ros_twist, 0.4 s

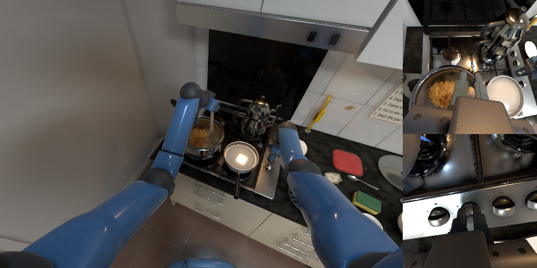R 637 -384 87, -1 0 -100, 91 -41 -1, 16. L 727 -60 366, 52 -44 -74, -64 -77 1, 14. Base. Head 0 50. Camera 106 1 911, 64 0 -77, 0 -100 0

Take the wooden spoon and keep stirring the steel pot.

right_twist: {linear: {x: 0.000, y: 0.000, z: 0.000}, angular: {x: 0.00, y: 0.00, z: 0.00}}
right_gripper: {position: 0.000}
left_twist: {linear: {x: 0.000, y: 0.000, z: 0.000}, angular: {x: 0.00, y: 0.00, z: 0.00}}
left_gripper: {position: 0.000}
cmd_vel: {linear: {x: 0.000, y: 0.000}, angular: {z: 0.000}}
head: {pan: 0.00, tilt: 0.00}
